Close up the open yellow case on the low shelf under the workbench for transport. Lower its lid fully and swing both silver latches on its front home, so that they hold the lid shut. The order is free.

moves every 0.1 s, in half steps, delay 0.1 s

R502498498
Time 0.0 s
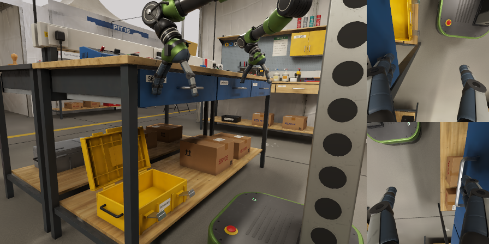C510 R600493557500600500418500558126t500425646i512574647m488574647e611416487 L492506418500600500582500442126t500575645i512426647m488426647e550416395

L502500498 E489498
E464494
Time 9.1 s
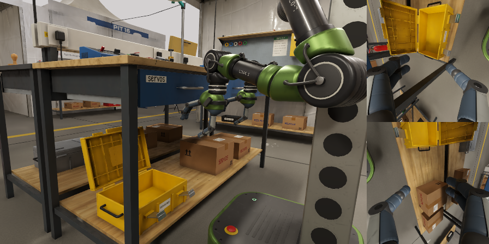C510 R557536508447577537437436544072t500455646i512544647m488544647e657498475 L509537441447576537562565456073t500546646i512456647m488456647e573498356

hold
hold
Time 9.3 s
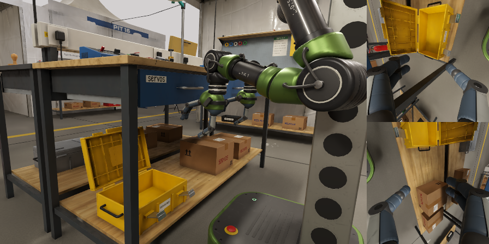C510 R557537508448577537437436544072t500455646i512544647m488544647e657500476 L509537441447576537562565456073t500546646i512456647m488456647e573500357

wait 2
R500502500e500508500 L500502500e500508503
R500508500e500512500 L500508500e500514503
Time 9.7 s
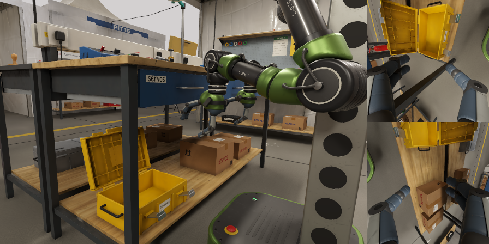C510 R557537508448577537437436544072t500455646i512544647m488544647e657500476 L509537441447576537562565456073t500546646i512456647m488456647e573500357

R500518500e500522500 L500518500e500522503
R500528500e500530500 L500530500e501532502
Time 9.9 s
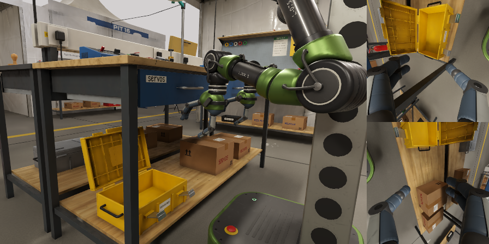C510 R557537508448577537437436544072t500455646i512544647m488544647e657501476 L509537441447576537562565456073t500546646i512456647m488456647e573501357

R500542500e500542500 L500542500e501542502
R500554500e500550500 L500554500e500550500
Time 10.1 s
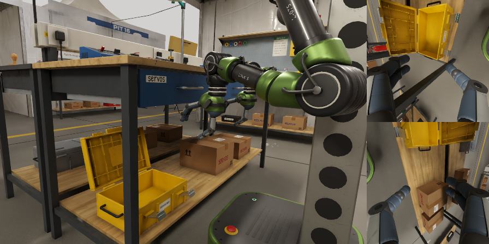C510 R557539508447577537437436544072t500455646i512544647m488544647e657503476 L509539441447576537562565456073t500546646i512456647m488456647e573503357

R500564500e502554499 L500564500e502554499
R500568500e503556500 L500568500e502556499
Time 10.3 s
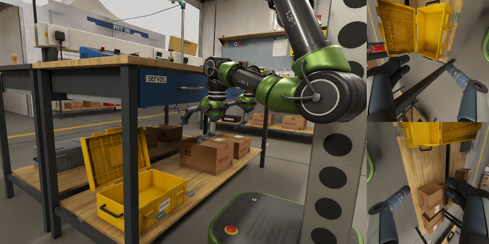C510 R557543508448577537437436544072t500455646i512544647m488544647e657507476 L509543441447576537562565456073t500546646i512456647m488456647e573507357

R500564500e502556499 L500564500e502558499
R500564500e502556499 L500562500e502558499
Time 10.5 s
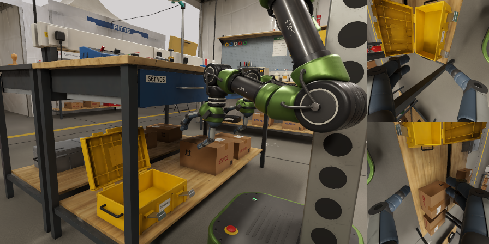C510 R557548508448577537437436544072t500455646i512544647m488544647e657511476 L509548441447576537562565456073t500546646i512456647m488456647e573511357

R500558500e500556500 L500558500e501558502
R500558500e500556500 L500558500e501556502
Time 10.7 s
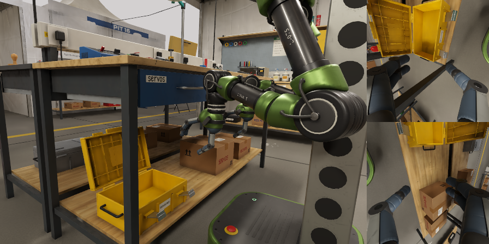C510 R557553508447577537437436544072t500455646i512544647m488544647e657516476 L509553441447576537562565456073t500546646i512456647m488456647e573516357

R500554500e500556500 L500554500e501556502
R500556500e500556500 L500556500e500556500
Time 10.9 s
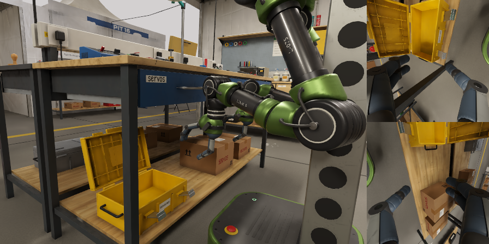C510 R557558508447577537437436544072t500455646i512544647m488544647e657520476 L509558441447576537562565456073t500546646i512456647m488456647e573520357

R500554500e500556500 L500554500e500556500
R500556500e500556500 L500556500e500556500
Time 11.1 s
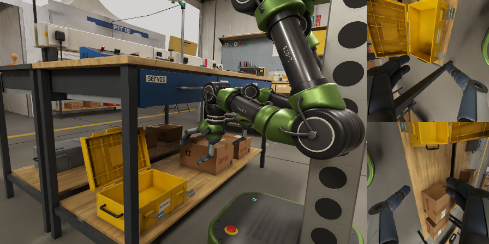C510 R557562508447577537437436544072t500455646i512544647m488544647e657525476 L509562441447576537562565456073t500546646i512456647m488456647e573524357

R500554500e500556500 L500554500e500556500
R500556500e500556500 L500556500e500556500
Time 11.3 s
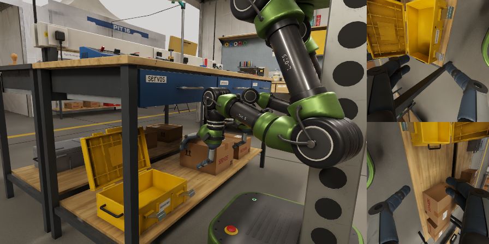C510 R557567508448577537437436544072t500455646i512544647m488544647e657529476 L509567441447576537562565456073t500546646i512456647m488456647e573529357

R500554500e500556500 L500554500e500556500
R500556500e500556500 L500556500e500556500
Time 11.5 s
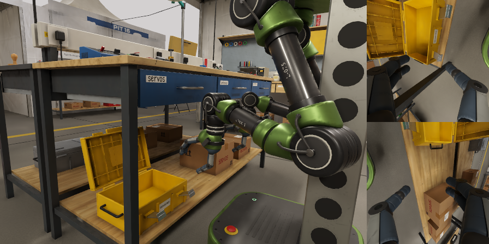C510 R557571508448577537437436544072t500455646i512544647m488544647e657533476 L509571441447576537562565456073t500546646i512456647m488456647e573533357

R500556500e500556500 L500556500e500556500
R500556500e500556500 L500556500e500556500
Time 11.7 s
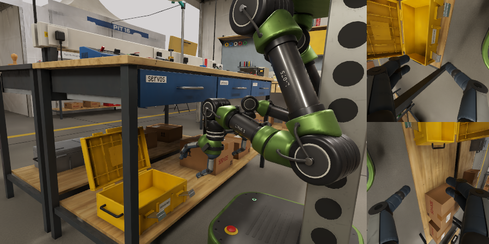C510 R557575508448577537437436544072t500455646i512544647m488544647e657538476 L509576441447576537562565456073t500546646i512456647m488456647e573538357

R500554500e500556500 L500554500e501556502
R500556500e500556500 L500556500e500556500
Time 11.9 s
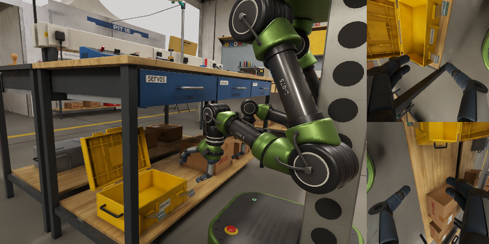C510 R557580508448577537437436544072t500455646i512544647m488544647e657542476 L509580441447576537562565456073t500546646i512456647m488456647e573542357

R500554500e500556500 L500554500e501556502
R500554500e500556500 L500554500e500556500
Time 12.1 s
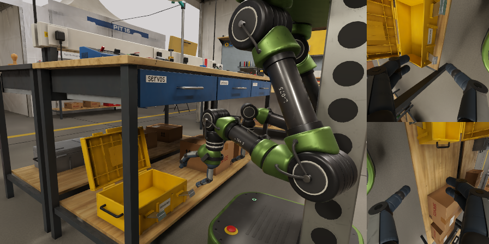C510 R557584508448577537437436544072t500455646i512544647m488544647e657547476 L509584441447576537562565456073t500546646i512456647m488456647e573547357

R500556500e500556500 L500556500e500556500
R500554500e500556500 L500554500e500556500
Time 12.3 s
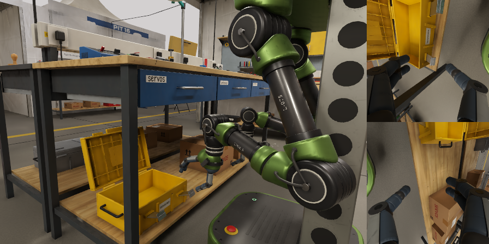C510 R557589508448577537437436544072t500455646i512544647m488544647e657551476 L509589441447576537562565456073t500546646i512456647m488456647e573551357

R500546500e498558501 L500546500e500558503
R500534500e498550501 L500534500e500550503
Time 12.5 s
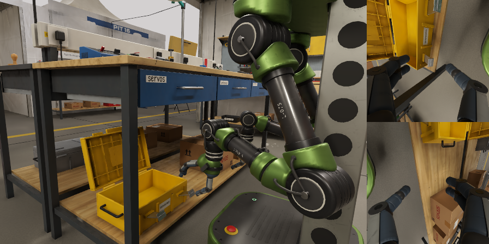C510 R557593508448577537437436544072t500455646i512544647m488544647e657556476 L509593441447576537562565456073t500546646i512456647m488456647e573556357

R500522500e498534501 L500522500e500534503
hold
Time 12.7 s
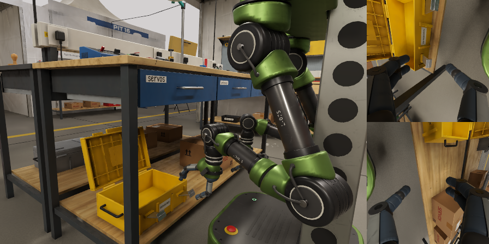C510 R557596508448577537437436544072t500455646i512544647m488544647e657560476 L509596441447576537562565456073t500546646i512456647m488456647e573560357

hold
hold
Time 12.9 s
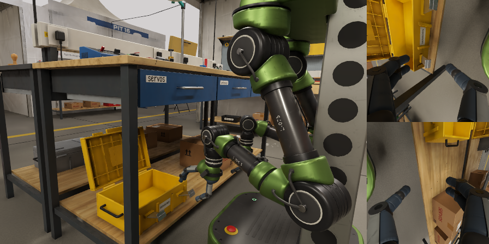C510 R557598508448577537437436544072t500455646i512544647m488544647e657562476 L509598441447576537562565456073t500546646i512456647m488456647e573562357

hold
R462484502494500509500 L495506496503498505500
R425468502489502520500 L489512495507498510500
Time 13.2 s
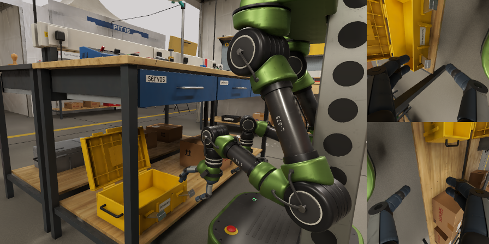C510 R557598508448577537437436544072t500455646i512544647m488544647e657562476 L509598441447576537562565456073t500546646i512456647m488456647e573562357

R392454503484502529500 L484516492510498515500
R383450504483502532500 L481518491512498516500
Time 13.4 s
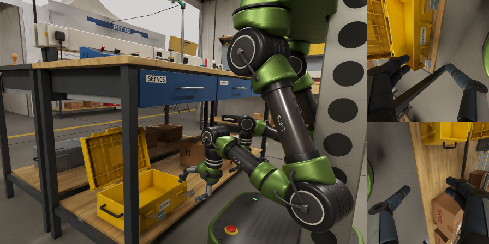C510 R552596508445575536440434546072t500455646i512544647m488544647e653564476 L508598440446575538561566457073t500546646i512456647m488456647e573561356

R380448504481500533500 L481518491512498516500
R380446504481500533500 L483516493512498516500
